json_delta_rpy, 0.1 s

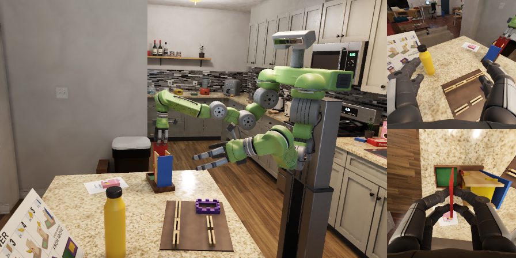R 670 -245 1147, 5 0 -100, -20 98 -1, 0, tips 19 -7 145, 18 8 146, -18 8 146, -18 -7 145. L 568 393 1287, 74 -55 -38, -60 -80 0, 120, tips 19 68 147, 18 -68 147, -18 -68 147, -18 68 147. Base. Camera 811 1318 1620, -20 -95 -24, -98 19 4

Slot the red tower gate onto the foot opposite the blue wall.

{"right": {"position": {"x": 0.0, "y": 8.0, "z": -3.8}}, "left": {"position": {"x": -0.4, "y": 0.1, "z": 0.2}}}
